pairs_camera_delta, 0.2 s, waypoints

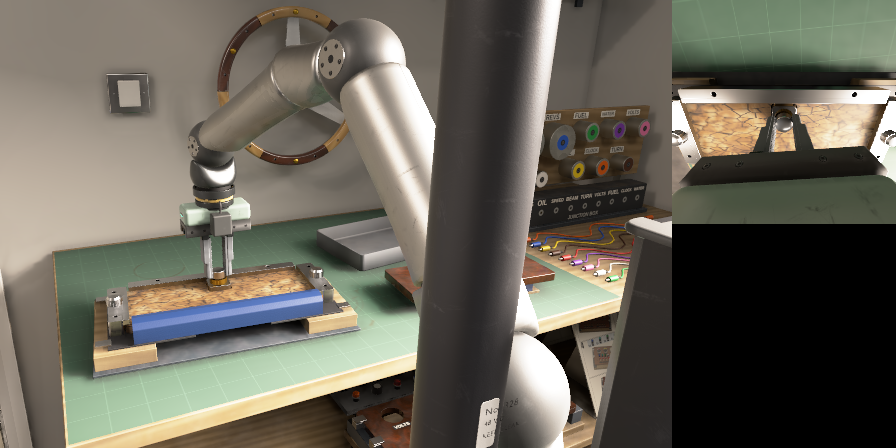R -209 79 992, -3 94 33, 89 -13 43, 23. Base. Camera 1333, 2 -95 -32

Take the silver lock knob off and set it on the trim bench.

position x=+0 y=-9 z=-3 grip=-23 | base forward=+0 left=+0 turn_left=+0.0
